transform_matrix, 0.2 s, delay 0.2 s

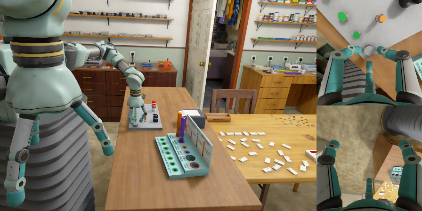R 379 -358 381, 0 0 -100, 0 100 0, 142, tips 0 -82 147, 71 41 147, -71 41 147. L 292 449 54, 0 0 -100, 98 21 0, 42, tips 0 29 146, 25 -15 146, -25 -14 146. Base. Camera 579 -617 592, -14 92 -37, 98 17 4
right matrix: -1.000 0.001 0.000 0.379 0.001 1.000 0.001 -0.358 0.000 0.001 -1.000 0.381; gripper: 0.142; thumb: 0.000 -0.082 0.147; index: 0.071 0.041 0.147; middle: -0.071 0.041 0.147
left matrix: -0.211 0.978 0.003 0.292 0.978 0.211 0.001 0.449 0.001 0.003 -1.000 0.054; gripper: 0.042; thumb: 0.000 0.029 0.146; index: 0.025 -0.015 0.146; middle: -0.025 -0.014 0.146
base: 0.000 0.000 0.000

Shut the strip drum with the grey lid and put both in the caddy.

left matrix: -0.211 0.978 0.006 0.292 0.978 0.211 0.001 0.449 0.000 0.006 -1.000 0.032; gripper: 0.029; thumb: 0.000 0.021 0.147; index: 0.019 -0.011 0.147; middle: -0.019 -0.011 0.147
